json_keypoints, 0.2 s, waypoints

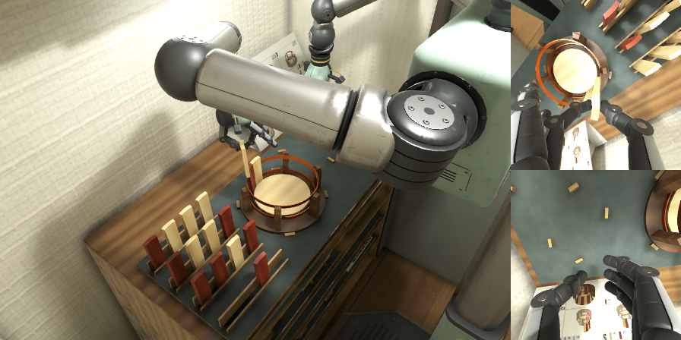R 562 -261 199, 0 0 -100, 3 100 0, 24, tips 0 -22 145, 23 20 146, 0 20 146, -23 20 146. L 550 113 263, -8 -9 -99, 67 73 -12, 5, tips 0 13 144, 23 -87 141, 0 -10 146, -23 -77 145. Base. Camera -62 683 951, 51 -52 -68, -74 -67 -5
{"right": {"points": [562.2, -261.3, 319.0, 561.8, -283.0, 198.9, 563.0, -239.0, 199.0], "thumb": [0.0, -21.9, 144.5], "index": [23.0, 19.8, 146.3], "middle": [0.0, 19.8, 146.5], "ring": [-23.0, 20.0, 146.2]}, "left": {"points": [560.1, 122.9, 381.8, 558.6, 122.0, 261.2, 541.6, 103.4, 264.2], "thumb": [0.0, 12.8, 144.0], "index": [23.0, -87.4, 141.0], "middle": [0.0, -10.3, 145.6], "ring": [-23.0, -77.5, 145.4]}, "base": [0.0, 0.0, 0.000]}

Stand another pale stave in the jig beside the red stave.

{"right": {"points": [562.1, -261.4, 319.0, 561.7, -283.2, 199.0, 562.9, -239.1, 199.1], "thumb": [0.0, -22.1, 144.5], "index": [23.0, 19.9, 146.2], "middle": [0.0, 20.2, 146.4], "ring": [-23.0, 20.1, 146.2]}, "left": {"points": [560.8, 122.6, 368.1, 556.9, 119.6, 247.7, 543.5, 105.0, 250.2], "thumb": [0.0, 1.6, 139.1], "index": [23.0, -87.2, 141.1], "middle": [0.0, 6.5, 137.5], "ring": [-23.0, -77.1, 145.6]}}
